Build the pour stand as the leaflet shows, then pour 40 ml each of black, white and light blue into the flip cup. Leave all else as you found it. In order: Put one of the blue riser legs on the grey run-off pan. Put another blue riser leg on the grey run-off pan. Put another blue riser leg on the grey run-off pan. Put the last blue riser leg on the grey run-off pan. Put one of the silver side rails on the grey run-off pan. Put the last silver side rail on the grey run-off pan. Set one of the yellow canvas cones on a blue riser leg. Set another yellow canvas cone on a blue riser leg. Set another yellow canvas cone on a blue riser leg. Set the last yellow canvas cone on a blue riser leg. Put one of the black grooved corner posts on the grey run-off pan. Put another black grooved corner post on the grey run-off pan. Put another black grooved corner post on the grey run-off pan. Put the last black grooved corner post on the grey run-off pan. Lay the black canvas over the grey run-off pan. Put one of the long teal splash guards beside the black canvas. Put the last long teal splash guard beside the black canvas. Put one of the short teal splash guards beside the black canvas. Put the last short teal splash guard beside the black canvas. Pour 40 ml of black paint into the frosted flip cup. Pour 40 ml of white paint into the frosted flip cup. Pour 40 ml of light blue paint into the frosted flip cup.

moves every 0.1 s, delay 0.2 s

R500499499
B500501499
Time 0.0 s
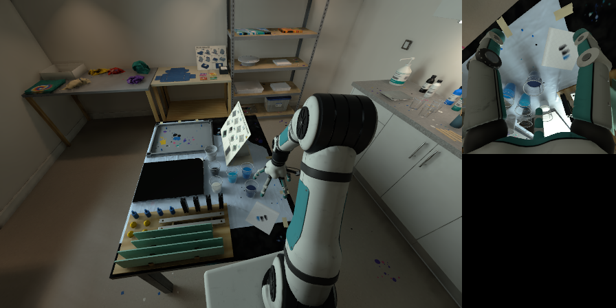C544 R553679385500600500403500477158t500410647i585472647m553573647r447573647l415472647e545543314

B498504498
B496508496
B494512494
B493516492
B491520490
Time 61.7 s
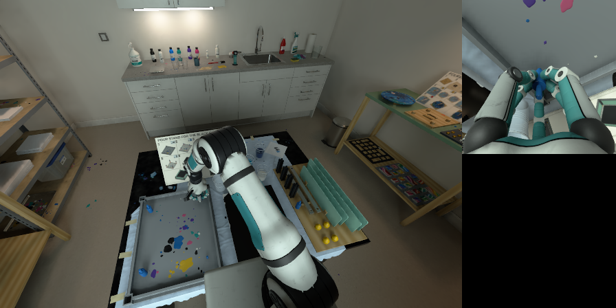C544 R458714387500600500476500597018t500483647i516495646m510514647r490514647l484495647e497574332

R501500499
R501502499
R501503498t501516491i478506487l522505487
hold
R502503498
R503504498
R503504499
R502504500
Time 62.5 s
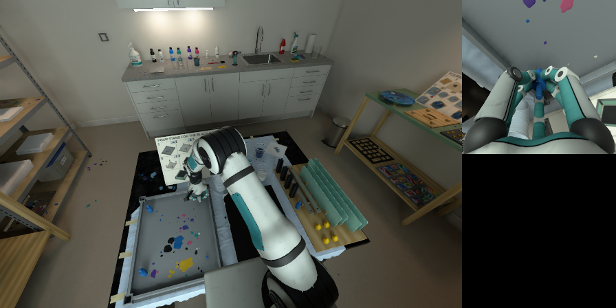C544 R457714387500600500476500597018t500483647i516495647m510514647r490514647l484495647e496574332

hold
R500503499
hold
R500504498
hold
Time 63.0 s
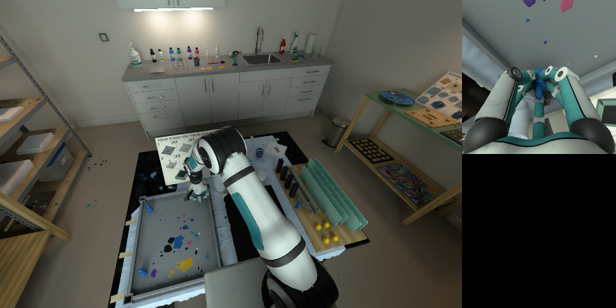C544 R457714387500600500476500597018t500483647i516495647m510514647r490514647l484495647e496575333

R502503498
hold
Rt501516491r512483488
R502504499t501516491
Rt501516491
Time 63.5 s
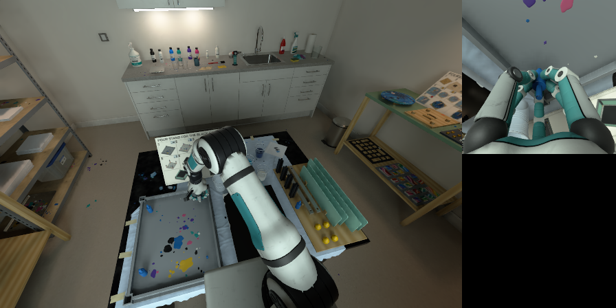C544 R457714387500600500476500597018t500483647i516495647m510514647r490514647l484495647e496574332

Rt501516491
Rt501516491
Rt501516491
Rt501516491
Rt501516491
R501502498t501516491
R501501499t501516491
Rt501516491
R503500500t501516491l521506487
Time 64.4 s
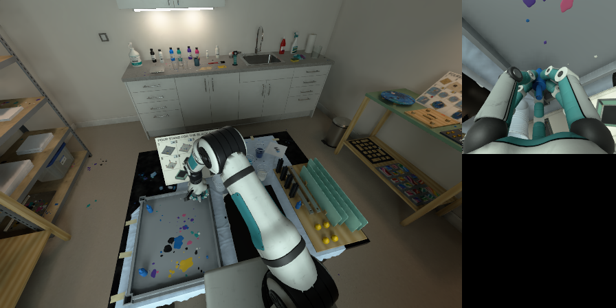C544 R457714387500600500476500597018t500483647i516495647m510514647r490514647l484495647e496574332

Rt501516491
R502499499t501516491
R501498497t501516491
R500499498t501516491i478506486
R500501499t501516491i477506486
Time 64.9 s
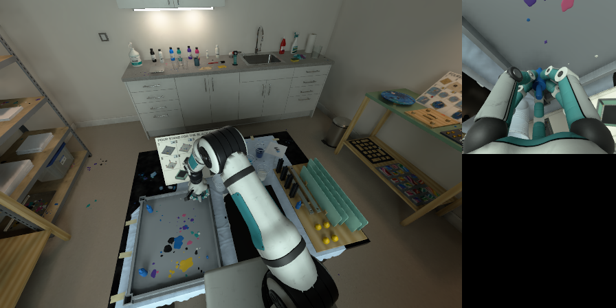C544 R458714387500600500476500597018t500483647i516495647m510514647r490514647l484495647e497574332

R501502500t501516490
R501503500t501516490i478506486
Rt501516490
R501501499t501516491
R500500499t501516491r513484488
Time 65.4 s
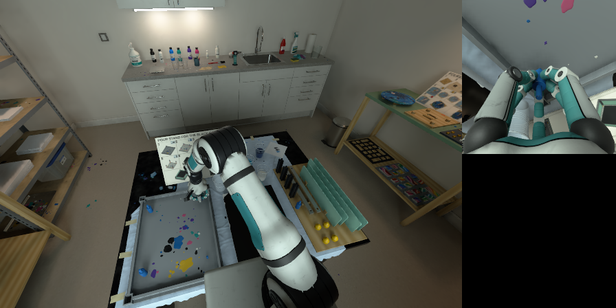C544 R458714387500600500476500597018t500483647i516495647m510514647r490514647l484495647e496574332

Rt501516491
R499500500t501516491
R501498500t502516491m487480486
R502499499t502516491
R502500500t502516491
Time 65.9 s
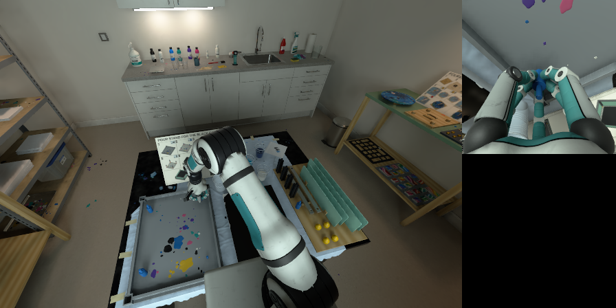C544 R457714386500600500476500597018t500483647i516495646m510514647r490514647l484495647e496575332

R501502500t502516491l521505487
R501503500t502516491
R501503499t502516491r512484488
R501503499t502516491
R501504499t502516491
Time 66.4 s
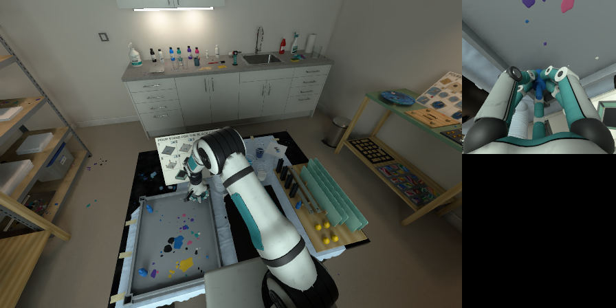C544 R457716386500600500476500597018t500483647i516495646m510514647r490514647l484495647e496575332

R501504500t502516491l521506487
R501504500t502516491
R501504500t502516491
R501505499501500500500t502516491
R501505499t502516491
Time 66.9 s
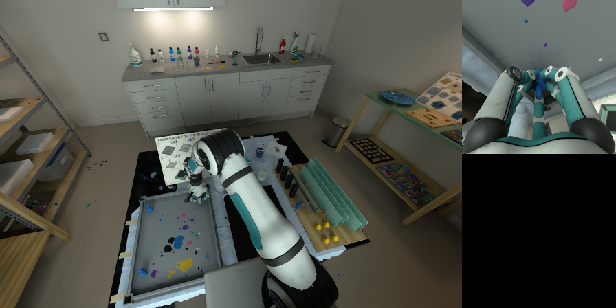C544 R457718386500600500476500597018t500483647i516495646m510514647r490514647l484495647e496577333

R501506499t502516491
Rt502516491
R502505499t502516491
R502504498500500499500i479507487m487481486r513482487l522507486
hold
hold
